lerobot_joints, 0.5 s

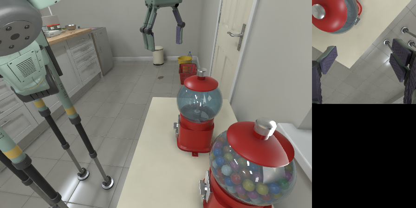R joints 33 123 -67 90 -55 109 109, 634 169 418, 1 0 -100, -63 -78 -1, 90. Torso joints 601. Base. Camera 786 -268 520, -34 75 -57, 93 37 -6
{"j1.pos": 33.5, "j2.pos": 123.0, "j3.pos": -66.9, "j4.pos": 90.3, "j5.pos": -55.0, "j6.pos": 108.6, "j7.pos": 108.8, "grip.pos": 75, "t1.pos": 601.0, "forward.pos": 0.0, "left.pos": 0.0, "turn_left.pos": 0.0}

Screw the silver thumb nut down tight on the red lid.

{"done": true}
